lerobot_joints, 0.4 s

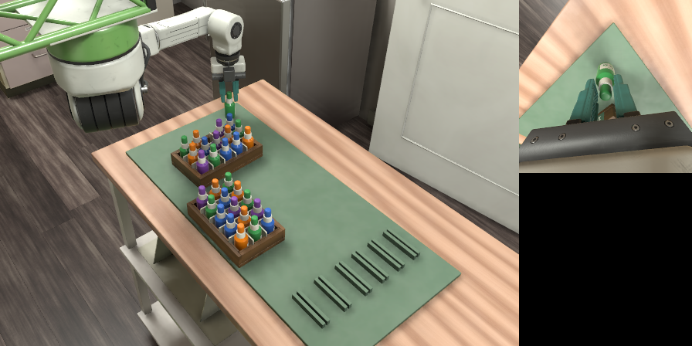R joints -67 71 86 53 -73 -82 134, 824 353 85, -1 0 -100, 85 -52 0, 26. Torso joints 605. Base. Camera 62 -747 992, 46 58 -67, 78 -62 0
{"j1.pos": -67.0, "j2.pos": 71.3, "j3.pos": 86.4, "j4.pos": 53.5, "j5.pos": -72.9, "j6.pos": -82.1, "j7.pos": 134.5, "grip.pos": 28, "t1.pos": 605.3, "forward.pos": 0.0, "left.pos": 0.0, "turn_left.pos": 0.0}

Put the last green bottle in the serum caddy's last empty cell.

{"j1.pos": -67.0, "j2.pos": 71.3, "j3.pos": 86.4, "j4.pos": 53.5, "j5.pos": -72.9, "j6.pos": -82.0, "j7.pos": 134.4, "grip.pos": 0, "t1.pos": 605.3, "forward.pos": -0.1, "left.pos": 0.1, "turn_left.pos": 0.0}
